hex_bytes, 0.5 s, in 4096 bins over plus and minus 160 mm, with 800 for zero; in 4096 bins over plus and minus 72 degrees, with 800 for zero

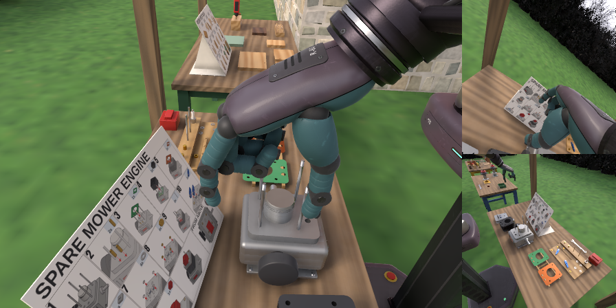R 31 190 194, 0 100 -1, -99 0 14, 49, tips 15 3 124, 16 90 125, 6 44 75, -10 40 66, -21 39 59. Base. Camera 628, 1 59 81, 100 -3 0

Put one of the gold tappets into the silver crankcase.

2A87DDA987F18529B2D1E8008D0800800721800800800800800800800800800800800800800
